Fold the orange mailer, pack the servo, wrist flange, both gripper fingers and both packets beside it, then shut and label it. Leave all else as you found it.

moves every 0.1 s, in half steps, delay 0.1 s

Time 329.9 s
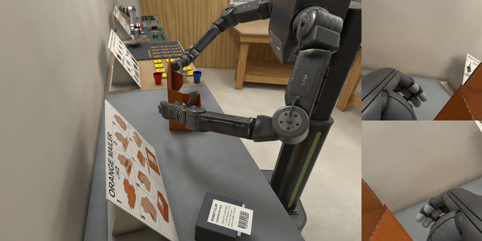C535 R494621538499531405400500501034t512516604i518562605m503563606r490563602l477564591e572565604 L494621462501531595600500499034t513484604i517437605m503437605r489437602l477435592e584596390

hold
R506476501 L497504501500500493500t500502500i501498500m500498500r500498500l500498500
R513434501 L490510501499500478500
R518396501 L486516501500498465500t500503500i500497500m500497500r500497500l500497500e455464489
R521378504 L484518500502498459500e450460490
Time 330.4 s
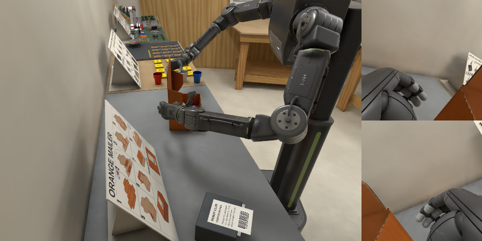C535 R495617539499531405400500501034t512516604i518562605m503563606r490563602l477564591e573562606 L493622463502531595600495499037t513485604i518436605m503436605r489435602l477434592e582594389

R522378495505500503500 L483518497501498456500t500504500i500497500m500497500r500497500l500497500e452466499
R519388476514502508500 L480518497501498456500t500503500l500497500e452472506
R514410454521506515500 L480518497500498458500t500504500i500496500m500496500r500496500l500496500e453476511
R507440439528508519500 L480520497500498458500
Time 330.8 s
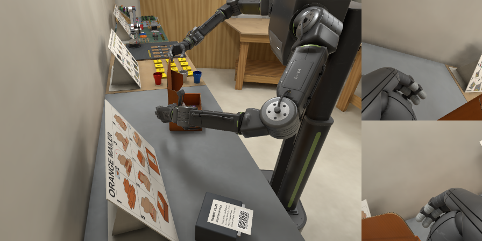C535 R498596538498535406400498502034t512516604i518562605m503563606r490563602l477564591e580550613 L490625463509528596595469500043t513489604i518433605m503433605r489432602l477431592e574588388

R503468429534508521500t500501500m500499500 L482520499500500458500t500504500i500497500m500496500r500496500l500497500
R501484428536508522500 L481520500500500458500i500498500m500498500r500498500l500499500
R500490427536510522500r500499500l499499501 L481518500500500458500t500503500i500497500m500497500r500497500l500498500
R499490429535512524500 L481518500500498458500t500502500
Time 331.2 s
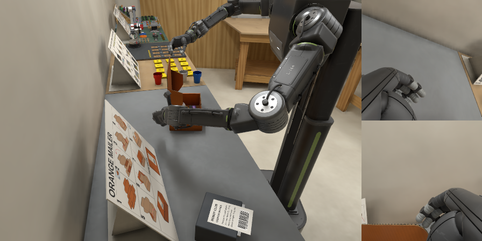C535 R498589526488552415401486505033t512516604i518562605m504562606r490563602l477565591e579553612 L486629463516523596583445500051t512493604i518429605m503429605r489428602l477427592e566586392

R500490427535512524500i500499500l500499500e448528462 L483520501500498458500t500503500i500496500m500497500r500497500l500497499
R500492427535512524500 L482520503500498458500
R498492426536510522500t500501500 L482520506500498458500t500504500i500497500m500496500r500497500l501498500
R498492426536510522500 L484520511502500459500i500498500m500497500
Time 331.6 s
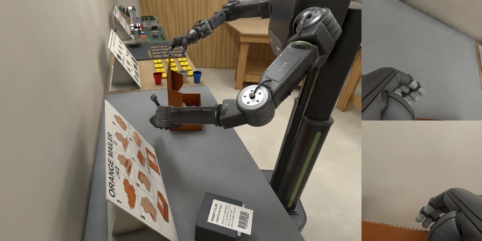C535 R497588514474566430405470507032t512517604i518561605m504562606r490562602l477563592e571559606 L483633463521518596565424500058t512496604i518425605m503426605r489425602l477424591e559584399

R498492426538510523500m500499500r500499500 L489518526500500465500i500498500r500497500
R501492426538512523500 L495516546499500474500l499498499
R501494426538512523500l500499500e430502415 L500512561499500486500r500499500
R501494426536512522500e433496410 L505510569
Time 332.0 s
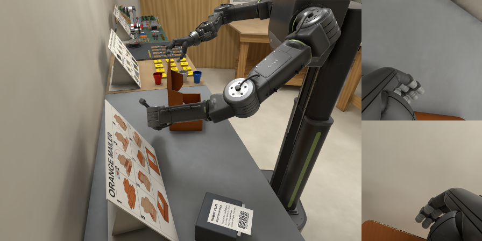C535 R496587501460576449410456505031t512518604i518561605m504561606r490561602l477563591e559561594 L480636467524512596547412499063t512498604i518423605m503423605r489422602l477423591e551584409

R501494440529508518500 L511508567l500501501
R503496464517506510500 L516508559l501502501
L522506544500498500500l500501500
L528504527l500499500
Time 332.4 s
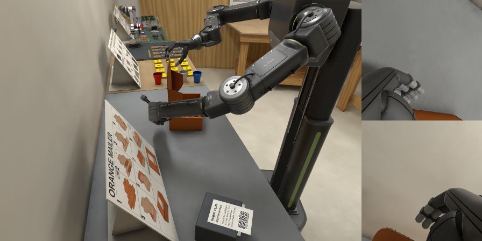C535 R495587491449579466416446501031t512518604i518561605m504561606r490561602l477563591e550561581 L481638478524511596544410499063t512499604i518423605m503423605r489422602l477422591e550586415

L527502514
R502500501
hold
L503498499
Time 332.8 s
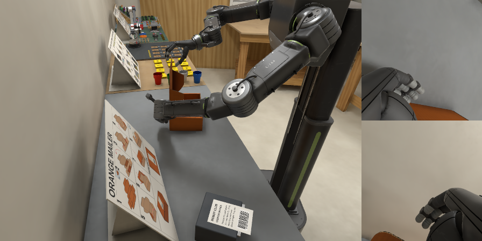C535 R495586490449579466416446501031t512518604i518561605m504561606r490561602l477563591e549561580 L485639482523511597544410500063t513498604i518423605m503423605r489422602l477421590e552587413

Lt499501500
hold
R502508501
R497528501
R495544501
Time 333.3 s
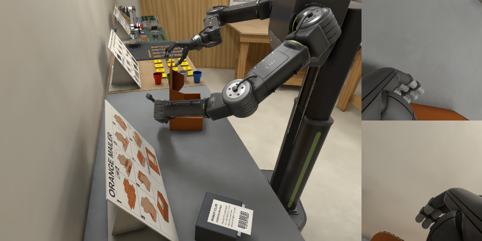C535 R495587490449579466416446501031t512518604i518561605m504561606r490561602l477563591e549561580 L485639482523511597544410500063t513499604i518423605m503423605r489422602l477421590e552587413

R495552501
R496544502
R500526500500498500500
hold
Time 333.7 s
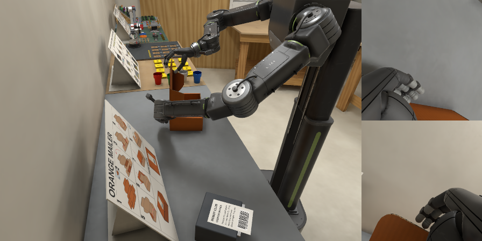C535 R494595491449579466416446501031t512518604i518561605m504561606r490561602l477563591e551566580 L485639482523511597544410500064t513499604i518423605m503423605r489422602l477421590e552587413

hold
Rt500504500i500495500m500494500r500496500l500495500
hold
Rt500504500i500495500m500494500r500496500l500495500
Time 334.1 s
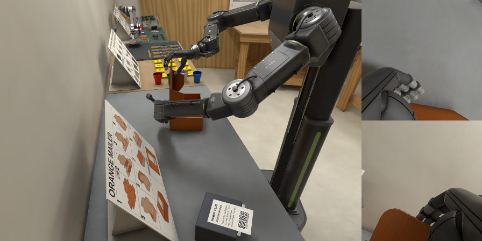C535 R494597490449579466416446500029t512518604i518560605m504559606r490560602l477561592e551567580 L485639482523511597544410500063t513499604i518423605m503423605r489422602l477421590e552587413

Rt500504500i500495500m500494500r500496500l500495500
Rt500504500i500495500m500494500r500496500l500495500
Rt500504500i500494500m500494499r500496500l500495500
Rt500504500i500494500m500494499r500496500l500496500
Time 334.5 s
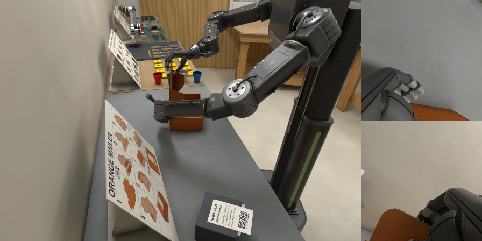C535 R494597490449579466416446500016t513523604i518553606m504551606r490555602l477554592e551567580 L485639482523511597544410500063t513499604i518423605m503423605r489422602l477421590e552587413

Rt500504500i500494500m500494500r500496500l500496500
Rt500504500i500494500r500496500l500496500
Rt500505500i500494499m500496500r500496500l500496500
Rt500505500i500497500r500496500l500495500
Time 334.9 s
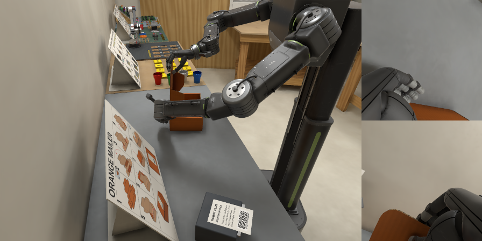C535 R494597490449579466416446500005t513528604i518547606m504544606r490550602l477549592e551567580 L485639482523511597544410500064t512499604i518423605m503423605r489422602l477421590e552587413

Rt501507498i499495498m500498499r500492500l500492500
Rt501514494i499490496m500497498r500491500
Rt502520491i499486494m500495497
Rt502520491i499490495l501498499
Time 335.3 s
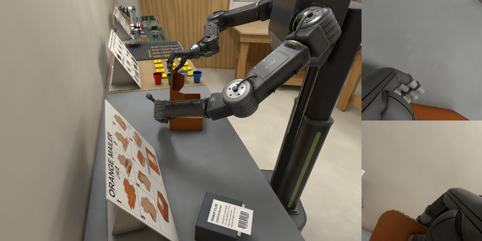C535 R494597490449579466416446500001t513529605i517544605m503542605r490542602l476542592e551567580 L485639482523511597544410500064t512499604i518423605m503423605r489422602l477421590e552587413

Rt502521491i499490496r500497499
R508500502499502509500e501504498
R521506501499502521500t502520492m501496498r501497498e507518500
R531510500499500532500r501497498
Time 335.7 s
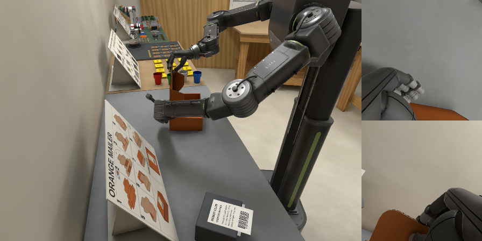C535 R494597491449579466416445500000t513530604i518543605m503541604r489539602l477542592e551567580 L485639482523511597544410500064t513499604i518423605m503423605r489422602l477421590e552587413

R535514500500500538500
R535520500499500539500e530564497
R531526500499502539500e538576495
R528532501499502539500e544580494
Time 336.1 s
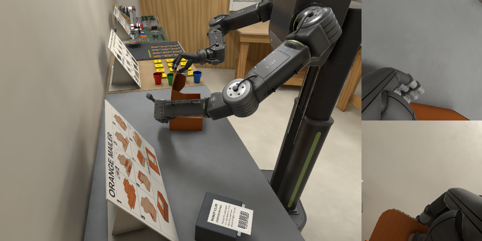C535 R499598491433566466430429500000t514531604i519543605m504541604r489539602l477542592e554574580 L485639482523511597544410500064t512499604i518423605m503423605r489422602l477421590e552587413

R523538500499502539500e546578490
R519542500499500539500e548572487 Le496494500
R514544499499500539500e547568484 L500500500
R512544500499500539500e546562479
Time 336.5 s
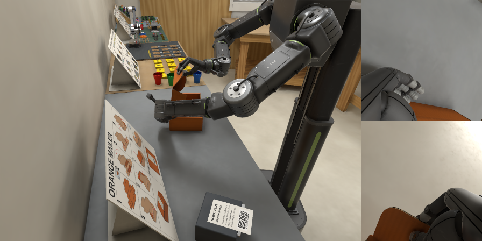C535 R504601491419548466449414500000t514533603i519544606m504543605r489542603l477543592e562587579 L486639482523511597544410500064t512499604i518423605m503423605r489422602l477421590e552587413

R507542500498500541500e539556475
R504540500497500540500e535550470
R504538500498500538500e531544465 Lt499500500
R504532500499500532500t502519492i498491496r501494497l500499500e521534469
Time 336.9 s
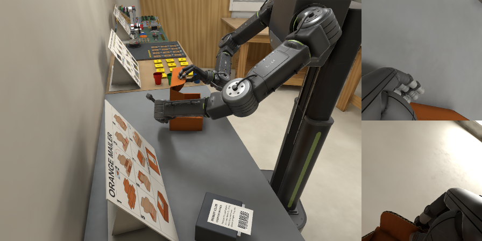C535 R505607491410526466472404499000t513532604i519542605m504543605r489543603l477542592e569597576 L485639482523511597544410500064t513499605i518423605m503423605r489422602l477421590e551586413

hold
hold
Lt498500500
hold
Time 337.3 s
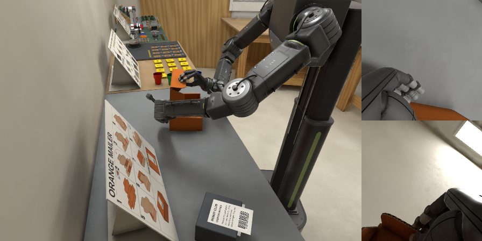C535 R505610490407513466487401499000t513531604i518542605m504543605r488543603l477542592e572601572 L485639482523511597544410500064t514499605i518423605m503423605r489422602l477421590e551586412

Rt503520491i498492497l500499500
R506508501t502511496i499496498m500497498r501497499 L502498501499500502500
R516516500t500499500i501500500m500499500r500499500l500500499e524518496 L503498502500500504500t498500500
R523522500i501501500m500501500r500501500l500502500e536526494 L506498501499500506500
R528524501t500499500i500501500m500501500r500501499e544530494 L506498501500500507500
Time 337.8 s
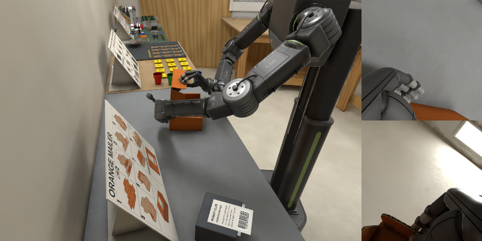C535 R507611490407513466487401499002t512529604i519543605m504544606r488545604l476543592e573602572 L485639482523512597545411500064t512499605i518423605m503423605r489422602l477421590e552586412

R529524502498500499500e541528494 L506498501500500507500t501500500
R529524502i500500499m500499499r501499499e544528494 L504498500500500507500t501500500
R529526502499500495500t501495500i501508500m501504499r500503499l501505499e540524496 L504500500499500509500
R529530502498500487500t501490500i501514500m501508498r501508499l500516499 L506500501501500514500
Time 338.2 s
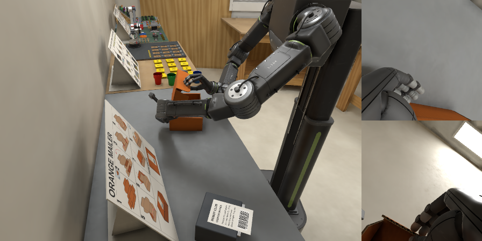C535 R512615490407513466487401500006t512528605i519545605m503549607r487550604l476545593e581607572 L486639482523513597549413500063t513499605i518423605m503423605r489422602l477421590e553587410

R529532502500500481500t501495500i499508500m500505498r501504497l501512499 L509500501500500516500
R532532501499500478500t500494500i499507500m500507498r502506497l501510499 L511498502501500517500
R532532501500500477500i499503500m499503498r502502497l500504500 L512498500500500519500
R532532501499500478500t500495500i500505500m499505498r503503498l500505500 L512500500499500521500
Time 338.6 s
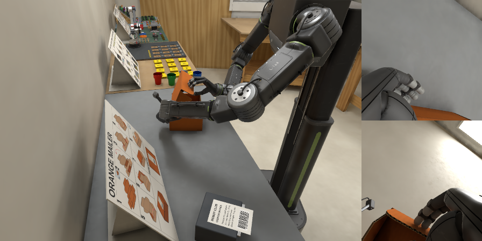C535 R517620490409523466476403500026t513520605i518557605m504561605r488563602l478559591e586609572 L487639482521515597558418500063t513499605i518423605m503423605r489422602l477421590e555588408

R532534501500500481500t500496500i500505500r503501499l499504500 L512500500501500522500
R532534501499500483500t500498500m499501499l500504500 L511500502501500522500
R531534500500500481500t500499500i499503500 L512500500501500522500
R528534501499500478500m500497500r500496500 L512500500500500523500
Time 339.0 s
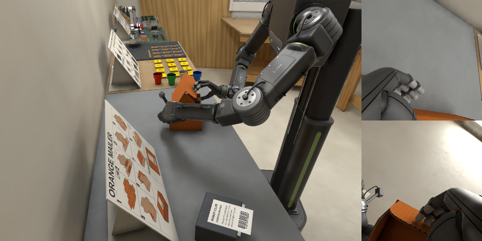C535 R523626490412532466466406500036t513516605i518562605m503567604r492568601l477565592e591610574 L489639482519518597568427500063t513499605i518423605m503423605r489422602l477421590e558589405

R526534499500500477500t500499500i500501500r500496500l500501500 L513502501500500523500
R523534500500500477500m500497501r500495500 L513500501500500523500
R521534501500500477500m500498501r500494500 L512502500501500522500
R513534501498500480500r499494501 L512502500501500522500
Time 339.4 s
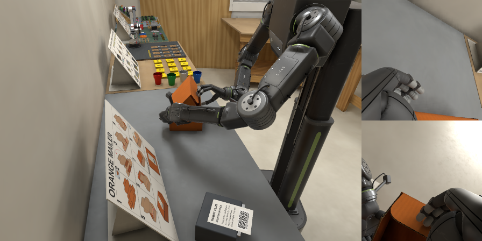C535 R528632490417544467453411500036t513515605i518563605m503564605r492567601l477566592e595611574 L491640482517521596578438500063t513499605i518423605m503423605r489422602l477421590e562591402

R511534502499500483500 L512504500502500520500
R507534500500500484500 L511502502500500519500
R506530501499500486500r498498500 L511502502500500519500t498501499
R504524500500500488500 L511502502500500519500
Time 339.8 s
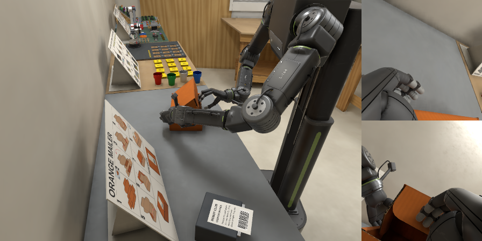C535 R530638490422552466445417500035t513515605i518563605m503563605r491562602l477566592e597612574 L492640482514522596585448500063t514498605i518423605m503423605r489422602l477421590e566594401

R502522501499500490500r498500501 L511504502500500519500
R502520501501500491500r498502501 L511504502500500519500t497501500
R502518501501500491500 L511504502501500517500t496502500l499500500
R502516501500500493500m500501501r499504501 L511504502502500513500t495502500
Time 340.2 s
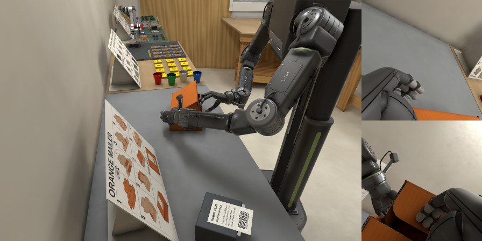C535 R531643490425557466440420500035t513515605i518563605m503563605r489560602l477566592e598612574 L493641482512524596591458499062t515498604i518423605m503423605r489422602l477421590e569597401

R502514501500500493500 L511504502501500510500t494503500
R503514502499500495500r500505501 L510504503501500510500l499501501
R502510501499500495500m500502501r500506501 L508504502499500509500t493505499l499502501
R502506501 Lt492505499l499502501
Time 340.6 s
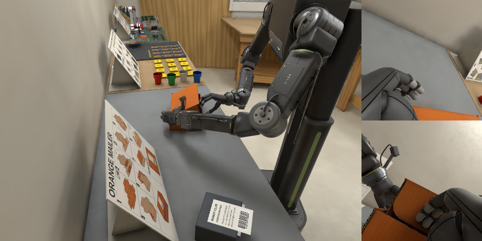C535 R532645490427560466437423500035t513515605i518563605m503563605r489561602l477566592e599613574 L494641482510524597593464499062t516497605i518423605m503423605r489422602l477420590e572599402

Rm500502500r500506500 Lt491505499
Rr500506500
Rr500506500 Lt490505498
Lt489505498l500501500
Rr500506501 L506502501501500503500
L508504502500500507500t488505498
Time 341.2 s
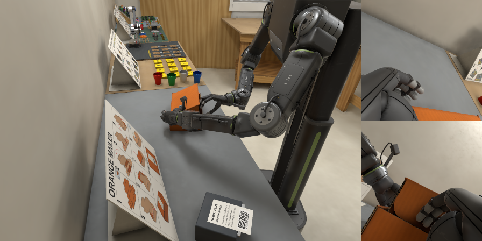C535 R532646491428560466436423501036t513515605i518563605m504564605r489563602l477566592e599613573 L494641482509524597594466500063t515499605i518423605m503423605r489422602l477422591e573600402

R500498500 L511504502500500512500
R500496500r500506501 L512506503499500513500t487504498
Rr500507501 L512506503499500513500t486504498l500498499
R500496500 L511508505501500514500t485504498
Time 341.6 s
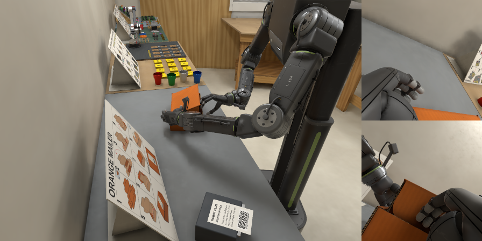C535 R532646491428560466436424501035t513515605i518563605m504563605r490563602l477566592e600613574 L495641482507525597596472500064t516499604i518423605m503423605r489422602l477423591e575601403

L511508505502500513500
R500496500 L511510505500500512500t484504498l499497499
R502496501e492496502 L510508503499500509500t483504497
R507494500m499504501 Lt481504497l499496499
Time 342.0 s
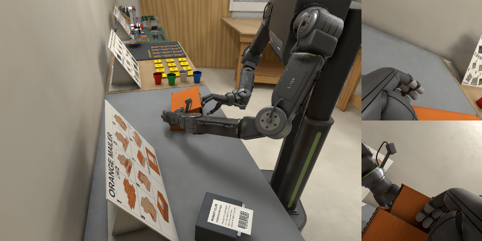C535 R533646490428560466436424501035t513515605i518563605m504562605r490564602l477566592e600613574 L496642482506525597598478500063t517498605i518423605m503423605r489422602l477422591e578604405

R512494500 L507506504499502506500t481505497l500498499
R514496499r500506500 L508508502499502509500t481505497l500499500
R523494500 L510508503500500512500t482504497l500501500
R532492501 L511508502499500513500l499500500
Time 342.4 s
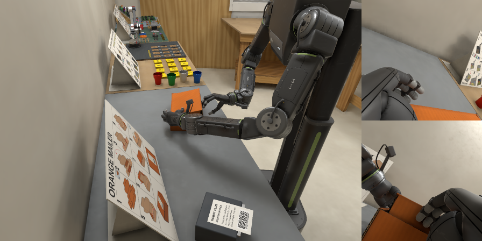C535 R535645490428560466436424501036t513515605i518563605m503564606r490564602l477566592e600613574 L496642482505525597598482499063t512499604i518423605m503423605r489422602l477420590e579606406

R540482508m501500500 L506506501499500513500
R540466519m501498499r500497500 L506504501499500513500t494500498l500501500
R532450531r500495500 L506504501501500514500t497499499l501500500
R524442541r500495500 L506506501501500514500t498498500l501500500
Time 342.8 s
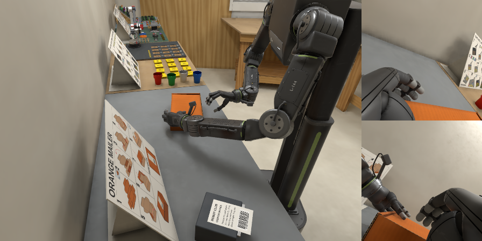C535 R542641492428561466435424501036t513515604i518563605m503564605r490568602l477566592e603612577 L497643482503526597599489500067t505502603i518423605m503423605r489422602l477422590e582608409

R515450537 L505506503500500516500t498497500l500501500
R507470523 L507508504500500516500t498497500l499500500
Lt497496500l499500500
R502496501 L504504505500500507500t496496500l500499500
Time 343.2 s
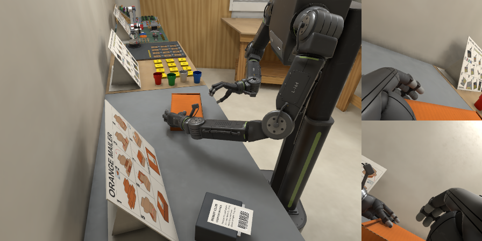C535 R544634498428561466435424501036t513515604i518563605m504564605r490564602l477566592e606608585 L498644482501526597600498499065t511500604i518423605m503423605r489422602l477421590e585611412

Lt495496500
hold
L502502504t494496500
Lt494495500
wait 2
Lt494495500
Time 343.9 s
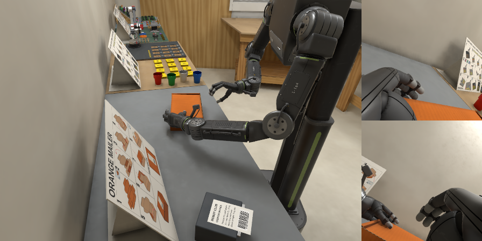C535 R544633498428560466436423501036t513515604i518563605m504564605r490564602l477566592e606608585 L498644482501526597600499499064t513500604i518423605m503423605r489422602l477420590e586612413

hold
R499500502
Lt494494500
hold
Ll500501500
R502500501
L501502503l500501500
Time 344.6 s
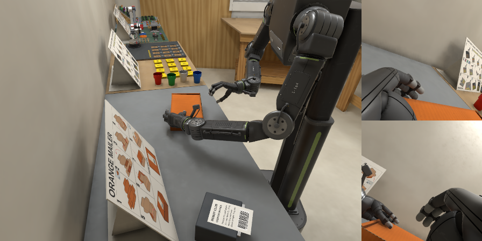C535 R544633498428560466436423501036t513515604i518563605m504564605r490564602l477566592e606608585 L498644482501526597600499499063t513499604i518423605m503423605r489422602l477421590e586612413

L499500502500500500500t493495500l500501501
L493496500499500486500e479484478
L485490498499500471500l500500501
L479484492500500462500l500499500
R499498502503500499500r500499500l500499500 L477480488499500460500t498498500
